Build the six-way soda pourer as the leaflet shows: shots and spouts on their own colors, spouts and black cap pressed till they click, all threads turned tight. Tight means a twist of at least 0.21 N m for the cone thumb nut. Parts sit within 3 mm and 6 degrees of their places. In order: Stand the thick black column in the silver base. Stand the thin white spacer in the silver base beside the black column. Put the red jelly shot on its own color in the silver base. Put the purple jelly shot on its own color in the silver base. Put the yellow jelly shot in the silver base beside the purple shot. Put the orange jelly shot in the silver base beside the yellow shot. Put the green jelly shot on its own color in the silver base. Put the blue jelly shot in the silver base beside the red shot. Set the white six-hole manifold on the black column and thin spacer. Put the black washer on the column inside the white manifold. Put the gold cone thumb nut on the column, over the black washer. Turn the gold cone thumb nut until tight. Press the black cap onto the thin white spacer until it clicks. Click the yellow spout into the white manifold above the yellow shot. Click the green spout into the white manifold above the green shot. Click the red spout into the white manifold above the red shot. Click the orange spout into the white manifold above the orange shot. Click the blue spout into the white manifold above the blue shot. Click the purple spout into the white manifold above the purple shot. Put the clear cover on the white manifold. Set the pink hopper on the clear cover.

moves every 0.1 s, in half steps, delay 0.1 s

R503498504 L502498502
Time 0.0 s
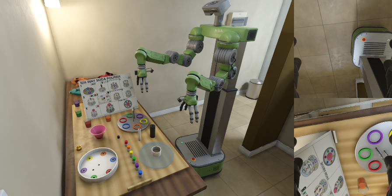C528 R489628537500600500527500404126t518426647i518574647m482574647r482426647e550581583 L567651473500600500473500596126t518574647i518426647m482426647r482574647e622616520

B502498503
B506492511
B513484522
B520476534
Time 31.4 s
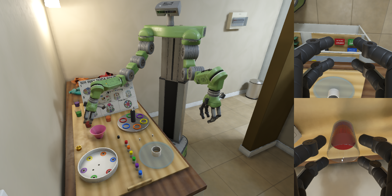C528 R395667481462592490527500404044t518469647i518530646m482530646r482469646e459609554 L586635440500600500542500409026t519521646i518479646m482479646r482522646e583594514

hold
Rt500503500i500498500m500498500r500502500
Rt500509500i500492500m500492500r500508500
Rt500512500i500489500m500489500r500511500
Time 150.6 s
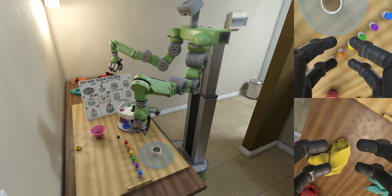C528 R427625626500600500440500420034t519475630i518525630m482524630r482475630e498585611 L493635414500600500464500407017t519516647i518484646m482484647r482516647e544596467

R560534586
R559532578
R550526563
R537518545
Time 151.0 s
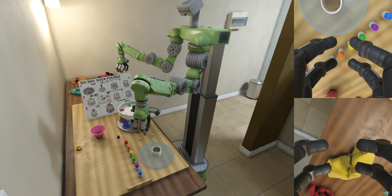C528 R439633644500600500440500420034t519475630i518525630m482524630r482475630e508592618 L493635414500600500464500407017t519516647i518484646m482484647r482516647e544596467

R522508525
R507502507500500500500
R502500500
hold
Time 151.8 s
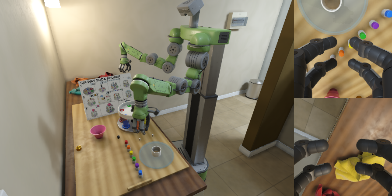C528 R444635650500600500439500421034t519475630i518525630m482524630r482475630e512594621 L491635415500600500462500407017t519516647i518484646m482484647r482516647e543596467

B504516455
B505519445
B506521436
B507523429
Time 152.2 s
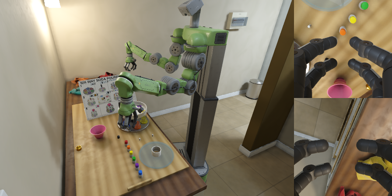C528 R458635662500600500428500431034t519475630i518525630m482524630r482475630e520594624 L471635423500600500449500414017t519516647i518484646m482484647r482516647e532596467

B507524426
B507525425
B507524428
B506523431
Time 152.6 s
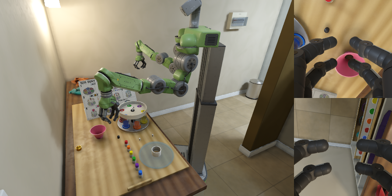C528 R487635679500600500413500451034t519475630i518525630m482524630r482475630e539594626 L439635445500600500429500429017t519516647i518484646m482484647r482516647e508596473

B505520438
B505517447
B504514458
B502509471
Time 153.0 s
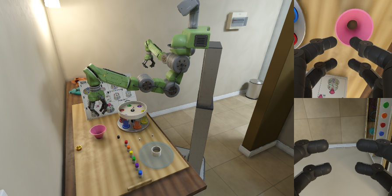C528 R508634686500600500406500465034t519475630i518525630m482524630r482475630e550594626 L422635462500600500419500442017t519516647i518484646m482484647r482516647e494596479

B501505485
L504496501500500500500
hold
hold
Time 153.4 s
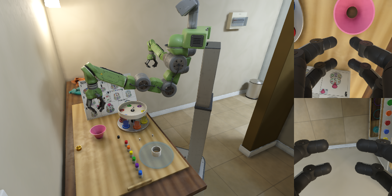C528 R511635687500600500405500468034t519475630i518525630m482524630r482475630e552594625 L420635466500600500417500444017t519516647i518484646m482484647r482516647e492595481

hold
hold
L489514481499482504500
L477528459497460509500t500503500i500497500m500497500r500503500e490514485
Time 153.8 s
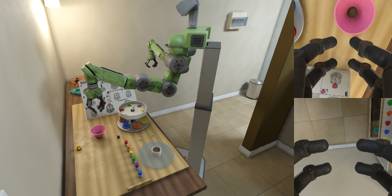C528 R511635687500600500405500468034t519475630i518525630m482524630r482475630e552594625 L420635465500600500418500442017t519516647i518484646m482484647r482516647e492595481

L467540443498444512500t500508500i500492500m500492500r500509500e489516480
L459550432499434516500t500512500i500488500m500488500r500512500
L454554428499430518500
L454552426499428518500
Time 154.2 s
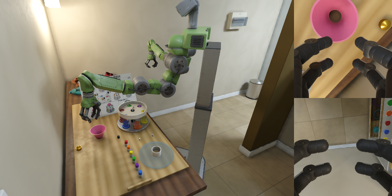C528 R511635687500600500405500468034t519475630i518525630m482524630r482475630e552595625 L410646451490599496456492410038t519527647i518473646m482473647r482527647e488601475

L454554426501426520500
L454554428503428522500
L454556428506430523500
L457554432508432523500
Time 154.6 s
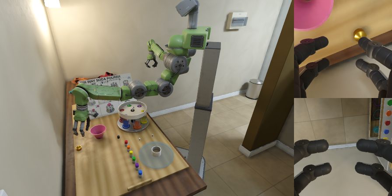C528 R511635687500600500405500468034t519475630i518525630m482524630r482475630e552595625 L401657437482598492502492400041t519529647i518471646m482471647r482529647e485603470

L467544444507444519500
L475530459504460515500
L488514478502478510500
hold
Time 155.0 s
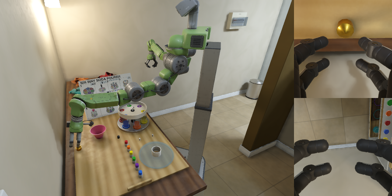C528 R511635687500600500405500468034t519475630i518525630m482524630r482475630e552595625 L393666426474596489538500408041t519529647i518471646m482471647r482529647e481604464

L502498502
hold
L502502502
L504518499
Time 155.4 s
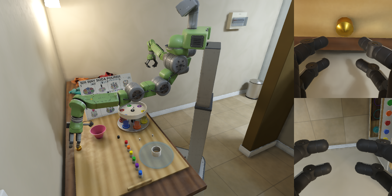C528 R511635687500600500405500468034t519475630i518525630m482524630r482475630e552595625 L393666426473596488540500408041t519529647i518471646m482471647r482529647e481604464

L506534497
L506538499
L502532500500500502500
L502518502
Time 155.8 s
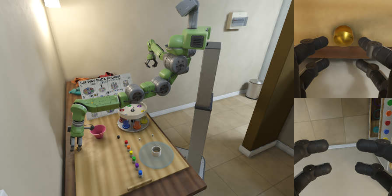C528 R511635687500600500405500468034t519475630i518525630m482524630r482475630e552595625 L393673426473596488540500408041t519529647i518471646m482471647r482529647e481606464

L504504499
hold
Lt500497500i500503500m500503500r500497500
Lt500491500i500508500m500508500r500491500
Lt500494500i500505500m500506500r500495500
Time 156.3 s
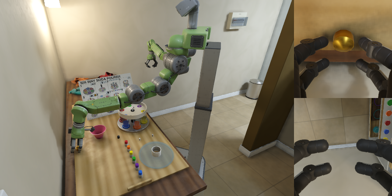C528 R511635687500600500405500468034t519475630i518525630m482524630r482475630e552595625 L394675426473595488539500408038t519527647i518473646m482473647r482527647e481607464

Lt500496499i500507499m500507499r500493499
Lt500498500i500502500m500502500r500498500
Lt500495500i500504500m500505500r500495500
Lt500499500i500502500m500501500r500498500
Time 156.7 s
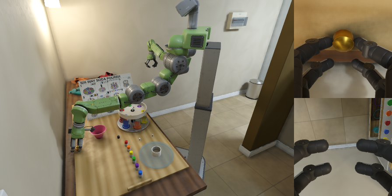C528 R511635687500600500405500468034t519475630i518525630m482524630r482475630e552595625 L393675426473595488540500408027t519522646i518478646m482479646r482521646e481607464

Lt500495498i500509497m500507497r500492497
Lt500491496i500515494m500512495r500487495
Lt500489496i500517494m500514495r500487495
Lt500488496i500517494m500511497r500490496
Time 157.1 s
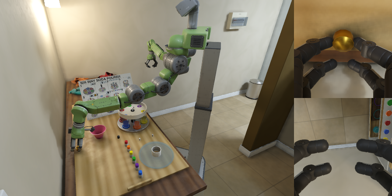C528 R511635687500600500405500468034t519475630i518525630m482524630r482475630e552595625 L393675426473595488540500408024t519520646i518480646m482486644r482513644e481607464

hold
Lm500503499r500496499
hold
hold
L503472504
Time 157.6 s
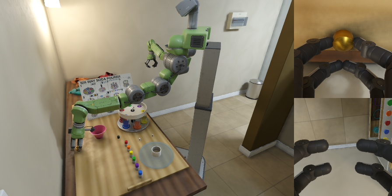C528 R511635687500600500405500468034t519475630i518525630m482524630r482475630e552595625 L393675426473595488540500408024t519520646i518480646m482493642r482506642e481607464

L506446509500498500500
L513432528502490498500
L522430549504482497500
L527436567504474497500
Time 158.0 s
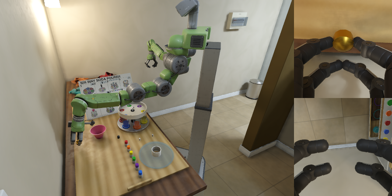C528 R511634687500600500405500468034t519475630i518525630m482524630r482475630e552595625 L395664430474596488544500410024t519520646i518480646m482493642r482506642e483606466

L533446580505468495500
L536462589505466495500
L537476591505464495500
L537490591505464495500
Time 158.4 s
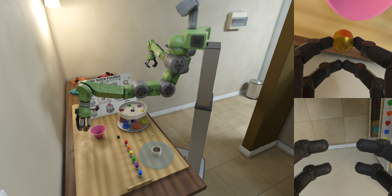C528 R511635687500600500405500468034t519475630i518525630m482524630r482475630e552595625 L402654447479597485564502423024t519520646i518480646m482493642r482506642e488604475

L534496588503466495500
L529500570503472495500
L520500551503478495500
L512502526502488498500
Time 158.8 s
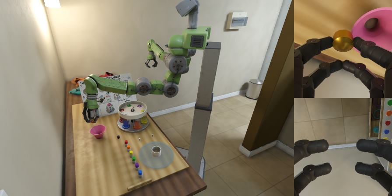C528 R511635687500600500405500468034t519475630i518525630m482524630r482475630e552595625 L409653464486597482581501441024t519520646i518480646m482493642r482506642e494603485

L505500507
hold
hold
hold
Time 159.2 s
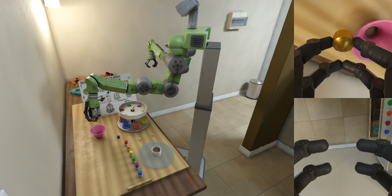C528 R511635687500600500405500468034t519475630i518525630m482524630r482475630e552595625 L409653465486597482582501442024t519520646i518480646m482493642r482506642e494603485

hold
B497500500
B489501500
B476503500
B463505500
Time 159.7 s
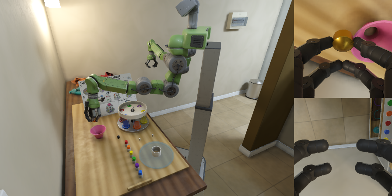C528 R512635687500600500405500468034t519475630i518525630m482524630r482475630e554595624 L410654465487597482581501442024t519520646i518480646m482493642r482506642e496603485

B453506500
B445507500
B440508500
B436508500
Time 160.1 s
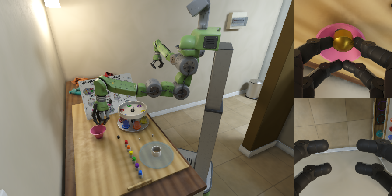C528 R533634675500600500405500468034t519475630i518525630m482524630r482475630e577595611 L431653453486597482582501442024t519520646i518480646m482493642r482506642e519603471

B437508500
B440507500
B446507500
B454506500
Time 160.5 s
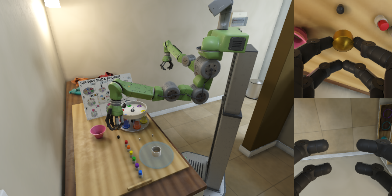C528 R556634661500600500405500468034t519475630i518525630m482524630r482475630e599595599 L454653440486597482581501442024t519520646i518480646m482493642r482506642e541603459

B463505500
B474503500
B487502500
hold
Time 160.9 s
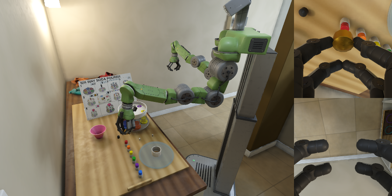C528 R569634654500600500405500468034t519475630i518525630m482524630r482475630e609595593 L467653433486597483581502442024t519520646i518480646m482493642r482506642e550603453

L495502505
hold
hold
hold
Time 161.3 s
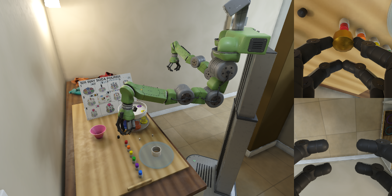C528 R568635655500600500405500468034t519475630i518525630m482524630r482475630e610595593 L465654434487597482581501442024t519520646i518480646m482493642r482506642e551603453

hold
hold
hold
hold
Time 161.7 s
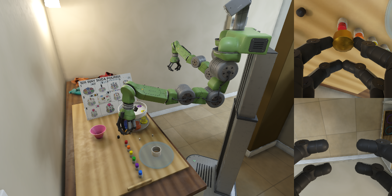C528 R569634654500600500405500468034t519475630i518525630m482524630r482475630e610595593 L467653433486597482582501442024t519520646i518480646m482493642r482506642e552603453

R500500500 L501496504500498500500
L505482519500490500500
L510468539502478498500
L511452559502468498500e488474526
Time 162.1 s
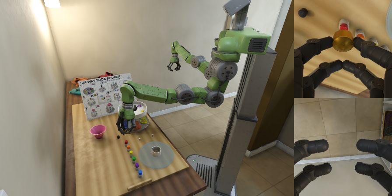C528 R569635654500600500405500468034t519475630i518525630m482524630r482475630e610595593 L467652435487597482583501445024t519520646i518480646m482493642r482506642e551603454

L512444573500460498500e481476533
L511444583500456498500e478474538
L512448587500454498500e476474540
L514460589498452498500e473474545
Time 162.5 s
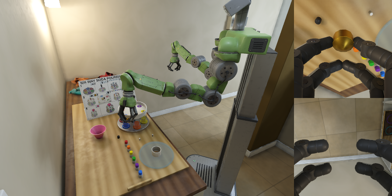C528 R569635654500600500405500468034t519475630i518525630m482524630r482475630e610595593 L469641450493598479595500470024t519520646i518480646m482493642r482506642e549597460

L515474593495448497500i500516496e473472547
L515484597496446499500
L515492597494446499500e476470550
L514504589494452501500e473488549
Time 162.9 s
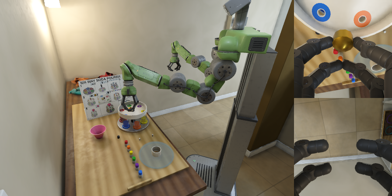C528 R569635654500600500405500468034t519475630i518525630m482524630r482475630e610595592 L472635473505597475599498512024t519519646i518480647m482493642r482506642e543589473

L512516577494458501500i500517494e478496542
Re496498503 L508526551496470501500e482508529
L506534525498484500500
L503524508
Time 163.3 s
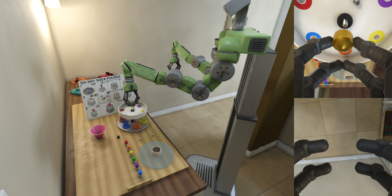C528 R569635655500600500405500468034t519475630i518525630m482524630r482475630e610595592 L474639487511595472593500537024t519519646i518480647m482493642r482506642e540590479

L504506499
hold
hold
hold
